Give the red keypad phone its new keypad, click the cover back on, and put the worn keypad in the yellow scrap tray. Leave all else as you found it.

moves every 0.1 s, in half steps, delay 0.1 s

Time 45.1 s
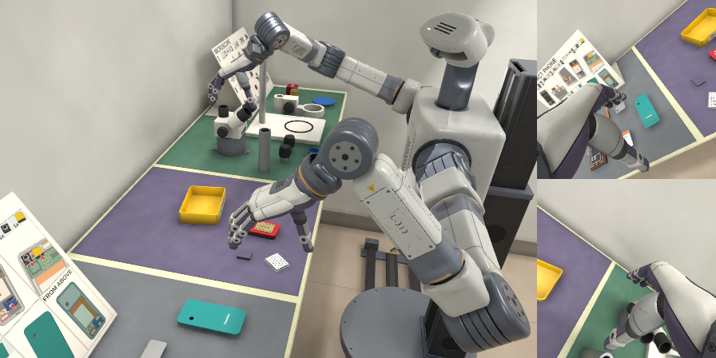C532 R477610528500600500403500523096t515488623i521606624m504606625r487607622l472604602e547594584 L504616387500600500597500477096t515512623i521394624m504394625r487393622l472396602e582624358

hold
R500496500 L500496500
R500488500e500488500 L500488500e500488500
R500476500e500476500 L500476500e500476500
R500464500e500464500 L500466500e502464499
R500456500e500458500 L500456500e498458501
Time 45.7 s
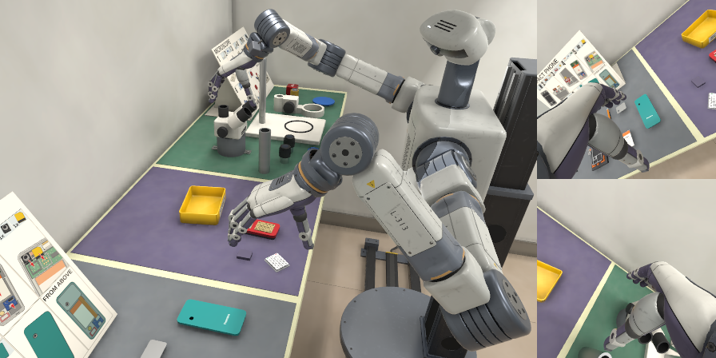C532 R477607528500600500403500523096t515488623i521606624m504606625r487607622l472604602e547592584 L504613387500600500597500477096t515512623i521394624m504394625r487393622l472396602e582622358

R500446500e501450497 L500446500e496450501
R500446500e501450497 L500444500e496450501
R500452500e500454500 L500454500e498454501
R500456500e500456500 L500456500e500456500
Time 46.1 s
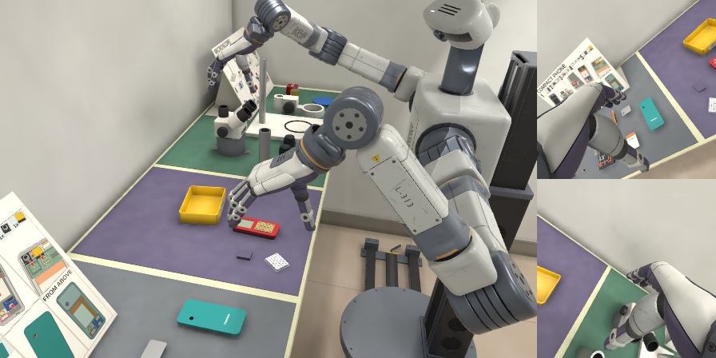C532 R477597528500600500403500523096t515488623i521606624m504606625r487607622l472604602e547583583 L504604387500600500597500477096t515512623i521394624m504394625r487393622l472396602e581612358

R500456500e500456500 L500456500e500456500
R500460500e500458500 L500458500e500458500
R500460500e500460500 L500460500e500458500
R500462500e500462500 L500462500e502460499
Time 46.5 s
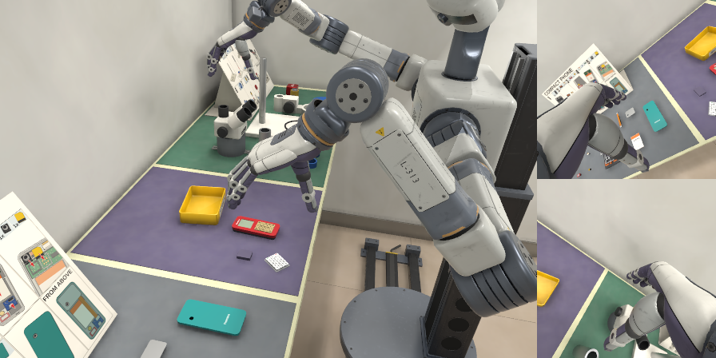C532 R477589528500600500403500523096t515488623i521606624m504606625r487607622l472604602e547574583 L504594387500600500597500477096t515512623i521394624m504394625r487393622l472396602e581604358

R500462500e500462500 L500462500e500462500
R500460500e500460500 L500460500e500462500
R500460500e498460501 L500460500e500460500
R500456500e500456500 L500458500e500456500
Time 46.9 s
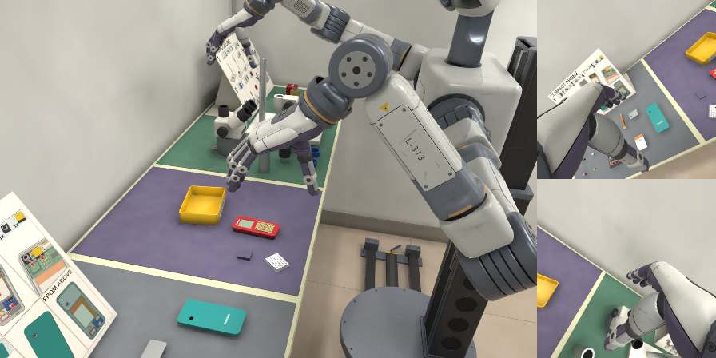C532 R477581528500600500403500523096t515488623i521606624m504606625r487607622l472604602e547566583 L504587387500600500597500477096t515512623i521394624m504394625r487393622l472396602e581596358

R500460500e500458500 L500458500e502458499
R500460500e500460500 L500460500e500460500
R500460500e500460500 L500460500e500460500
R500458500e500458500 L500460500e500460500
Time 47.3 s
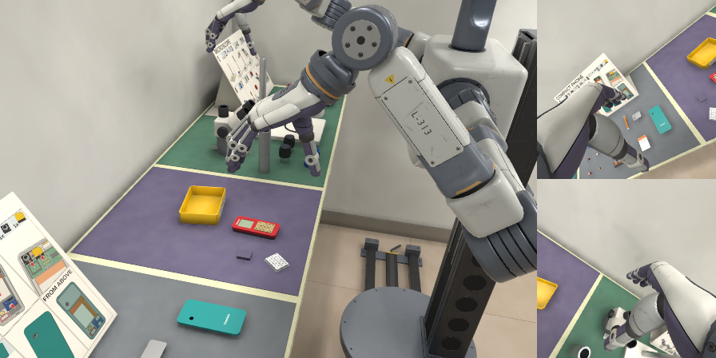C532 R477573528500600500403500523096t515488623i521606624m504606625r487607622l472604602e547558583 L504578387500600500597500477096t515512623i521394624m504394625r487393622l472396602e581587358

R500460500e500460500 L500460500e500460500
R500462500e500462500 L500462500e500462500
R500466500e499464503 L500466500e503464501
R500476500e499468506 L500474500e507468500
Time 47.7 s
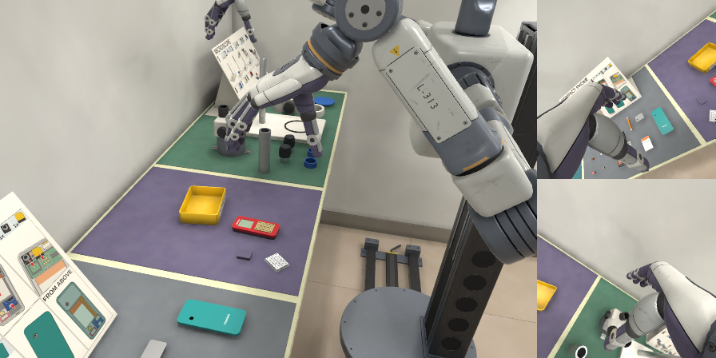C532 R477564528500600500403500523096t515488623i521606624m504606625r487607622l472604602e547550583 L504570387500600500597500477096t515512623i521394624m504394625r487393622l472396602e581579358

R500488500
hold
hold
hold
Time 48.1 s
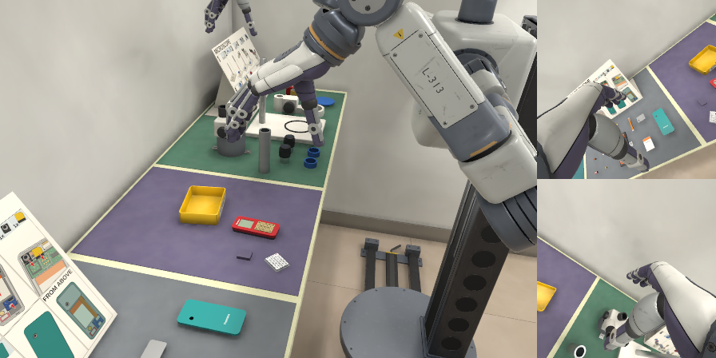C532 R477561528500600500403500523096t515488623i521606624m504606625r487607622l472604602e547545584 L504567387500600500597500477096t515512623i521394624m504394625r487393622l472396602e582575358

hold
hold
B500503503
R500500500 B500514514
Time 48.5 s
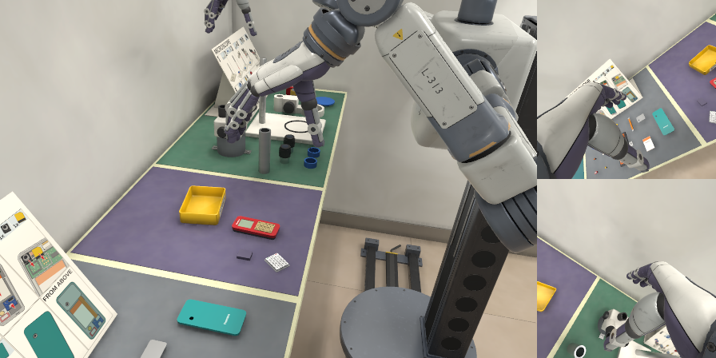C532 R477561528500600500403500523096t515488623i521606624m504606625r487607622l472604602e547545584 L504567387500600500597500477096t515512623i521394624m504394625r487393622l472396602e582575358

B500529529
B501543542
B502549548
B503545545
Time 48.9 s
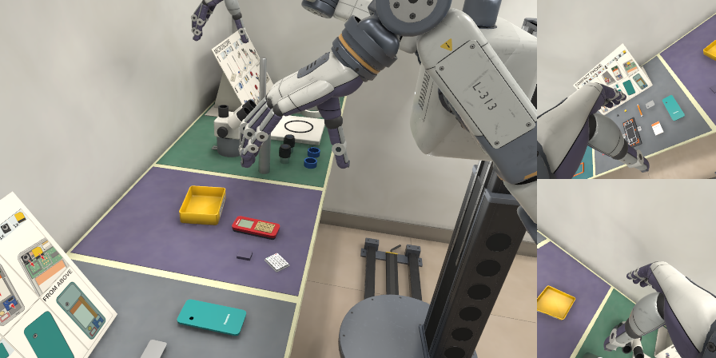C532 R471561501500600500401500514096t515488623i521606624m504606625r487607622l472604602e538546567 L512567364500600499599500487096t515512623i521394624m504394625r487393622l472396602e590575344

B504534534
B503516517
hold
hold
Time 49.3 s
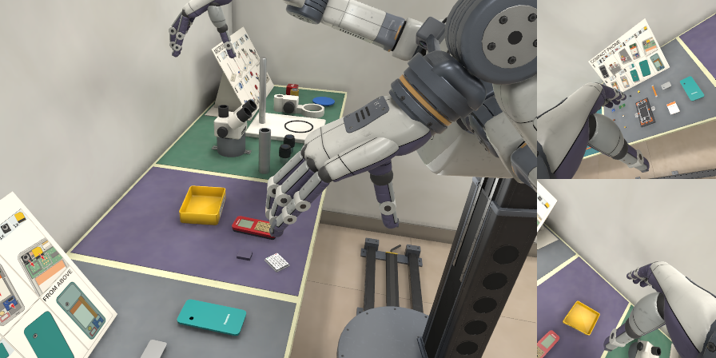C532 R467561474500600501400500505096t515488623i521606624m504606625r487607622l472604602e526545543 L519568341500600501600500495096t515512623i521394624m504394625r487393622l472396602e600575327

hold
hold
hold
hold
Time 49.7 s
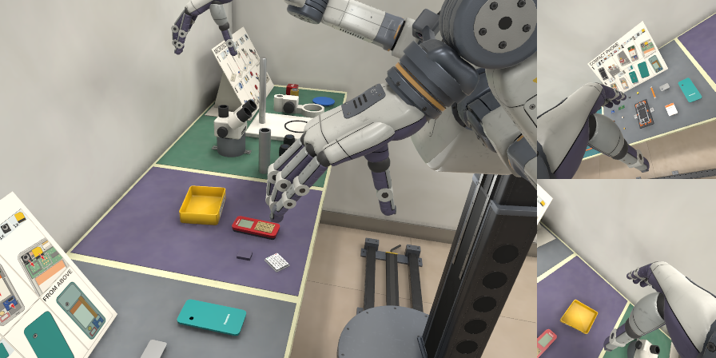C532 R467561477500600500400500505096t515488623i521606624m504606625r487607622l472604602e527545545 L519567344500600500600500495096t515512623i521394624m504394625r487393622l472396602e600575328

hold
hold
hold
hold
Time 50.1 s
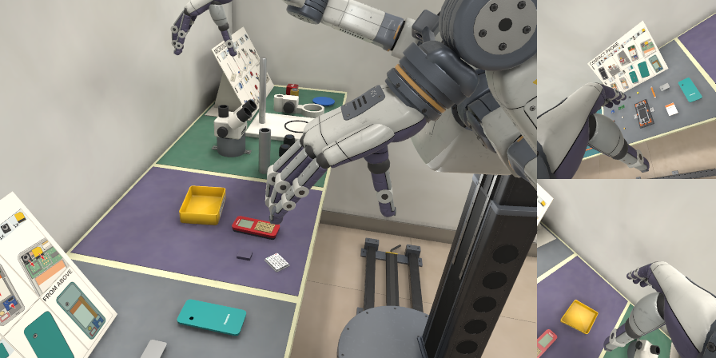C532 R467561477500600500400500505096t515488623i521606624m504606625r487607622l472604602e527545544 L519567344500600500600500495096t515512623i521394624m504394625r487393622l472396602e600575328

hold
hold
Ri501500500m501500500r500484501l500495502
Ri502500500r500456492l502471507
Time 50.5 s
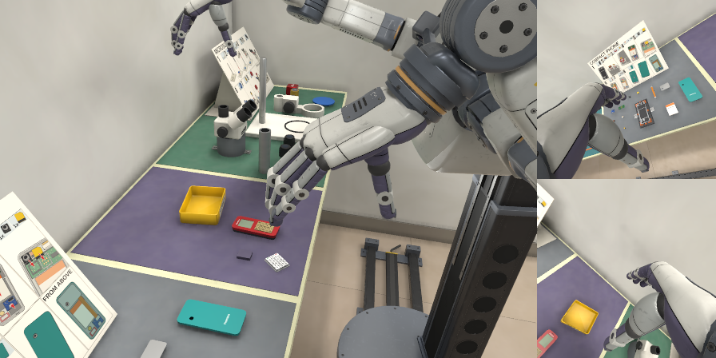C532 R467561477500600500400500505096t515488623i521606624m504606625r487606622l472604602e527545544 L519567343500600500600500495096t515512623i521394624m504394625r487393622l472396602e600575328

Ri502500500m502500500r502439465l506443491
Rr503454448l507443463
Rl504469455
Rl500493469
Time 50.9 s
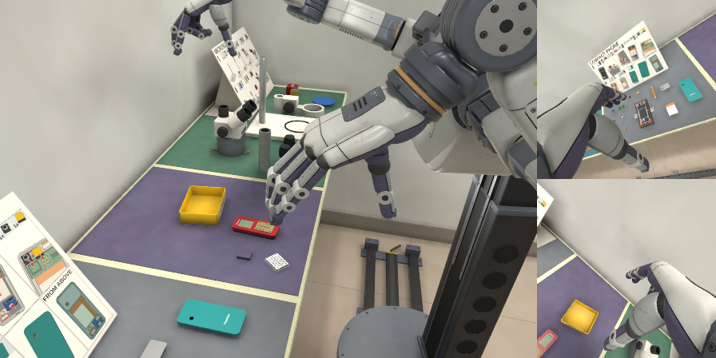C532 R467561477500600500400500505096t515488623i523606624m506606625r490540579l479539581e527545544 L519567343500600500600500495096t515512623i521394624m504394625r487393622l472396602e600575328

Rl500500490
Rr500501496l501501495
Rr500501496l501501497 Lt511493502i500495498m500498500
Rr500500498 Lt543468499i502485493m500490498r499495498l499499499
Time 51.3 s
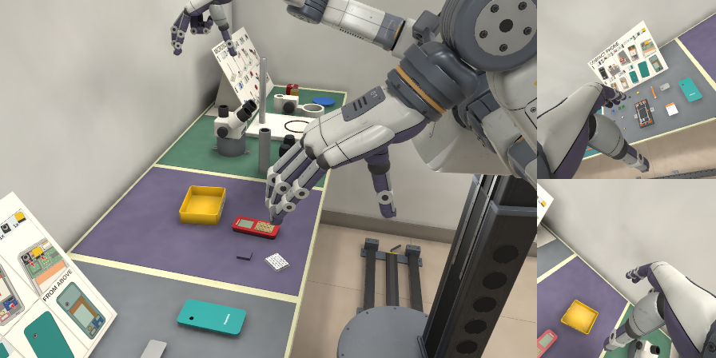C532 R467561477500600500400500505096t515488623i523606624m506606625r490540568l479539561e527545544 L519567343500600500600500495096t515512623i521394624m504394625r487393622l472396602e600575328

Rr500500499 Lt559437483i504470481m500476494r498486495l496494496
Lt543416463i505472479m500462483r497472485l492487490
Lt499416453i504478479m500466480r496471481l491485487
Lt482447469i502488487m501484488l492488488
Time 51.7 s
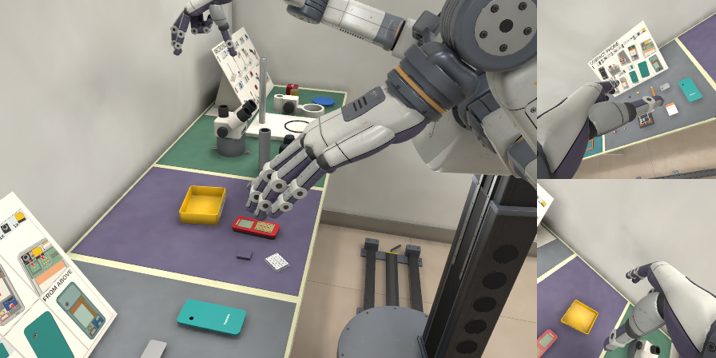C532 R467561477500600500400500505096t515488623i523606624m506606625r490540566l479539559e527545544 L519567343500600500600500495059t580437598i525364606m504360614r485371611l466388597e600575328

Lt484477486i501496496m501493493r499493494
Lt492495499i498505505m500501501
Lt495509507i492533524m499534519r500517512l499501500
Lt490523511i491565528m499585512r503562518l503530514
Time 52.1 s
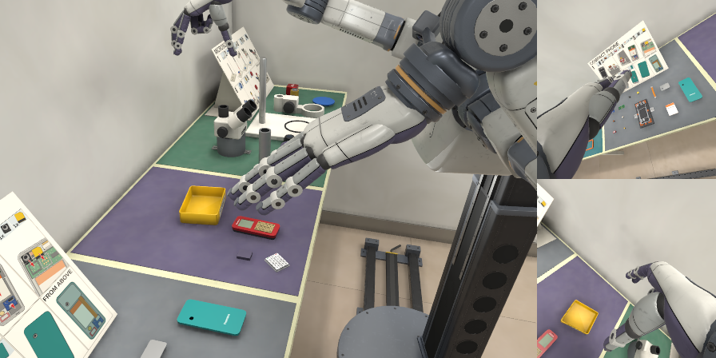C532 R467561477500600500400500505096t515488623i523606624m506606625r490540566l479539559e527545544 L519567343500600500600500495028t560400578i525362604m504351607r483359602l461381590e600575328

Lt480537508i494574518m501596476r506593488l512568502
Lt470544497i498555503m503564454r506576454l515573471
Lt475533493m502523464r504536453l510544456
Lt484518495l506511470
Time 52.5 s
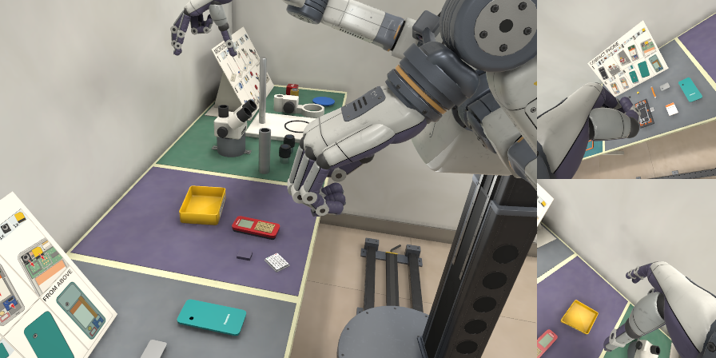C532 R467561477500600500400500505096t515488623i523606624m506606625r490540566l479539559e527545544 L519567343500600500600500495000t533442585i517442627m506454586r489458582l473459581e600575328

Lt493508499i500503499m500502493r500501493l503501491
Lt497504498i500505499m500500495r500500495l501500496
Lm500500496
L499504498500498500500i500504499l500499498
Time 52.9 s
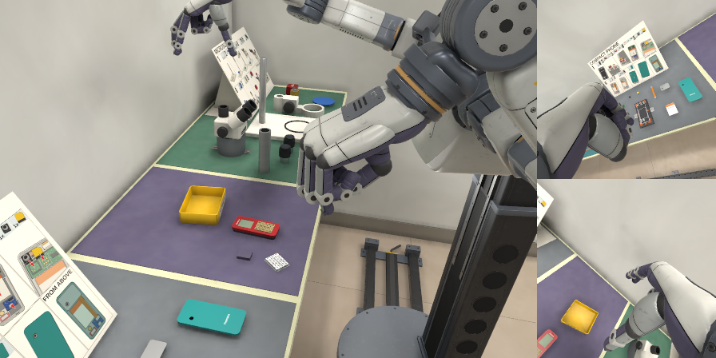C532 R467561477500600500400500505096t515488623i523606624m506606625r490540566l479539559e527545544 L519567343500600500600500495000t522455582i517448626m506457576r490460568l478462562e600575328

L498510497
L498516497501496497500
L497520495499494496500
L495526493499490496500
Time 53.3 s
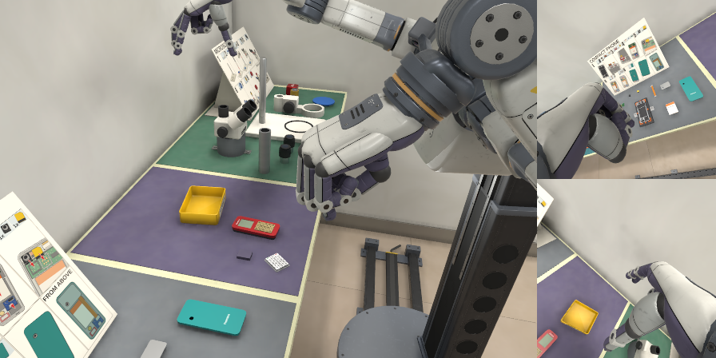C532 R467561477500600500400500505096t515488623i523606624m506606625r490540566l479539559e527545544 L518569343501600500600499497000t522456580i517452625m506457574r490460566l478461560e601576328

L493532493499490496500e501514502
L493536493499488496500e497518502
L490540492499488496500e497518502
L490548492500486493500e501520502
